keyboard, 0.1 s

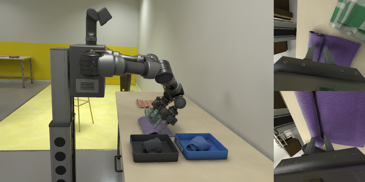R 153 519 1283, -61 78 -10, 77 62 12, 30. L 121 520 1481, -61 78 -10, 77 62 13, 30. Base. Camera 1385, 1 22 98, 100 -5 0

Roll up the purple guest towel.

R> r7 i1 l3 z6 L> r8 i1 l4 z6
